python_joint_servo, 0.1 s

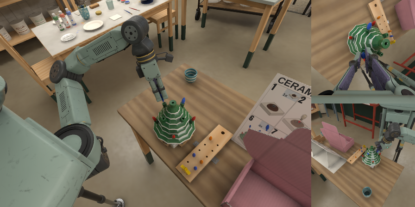R joints -59 99 56 119 50 98 -24, 552 -81 190, -11 -33 -94, -73 -62 30, 11. Torso joints 563. Base. Camera 217 -320 650, 49 40 -78, 51 -85 -11
arm.servo_j([-1.033, 1.732, 0.970, 2.079, 0.880, 1.714, -0.418])
arm.gripper.move(0.011)
torso.move(0.563)
base.move(0.000, 0.000, 0.000)

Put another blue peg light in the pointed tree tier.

arm.servo_j([-1.029, 1.724, 0.986, 2.087, 0.887, 1.707, -0.422])
arm.gripper.move(0.008)
